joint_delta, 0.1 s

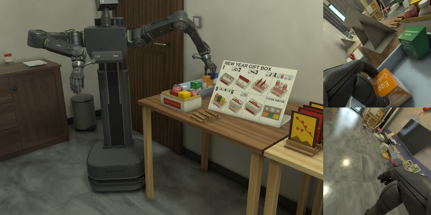R joints 101 35 -108 107 57 -67 83, 555 -90 925, 0 0 -100, 100 0 0, 81, tips 13 -10 103, 18 89 104, 3 90 105, -11 90 102, -24 88 86. L joints 137 54 97 97 100 63 47, 136 677 862, -1 0 -100, -88 -47 1, 47, tips 13 -9 104, 20 -69 105, 6 -69 105, -8 -34 52, -17 -34 47. Torso joints 668. Base. Camera 2113 290 1386, -94 3 -35, 4 100 -2

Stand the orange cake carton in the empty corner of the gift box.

L502493491505497507504485t501490499i499505499m500505499r500500499l500501499
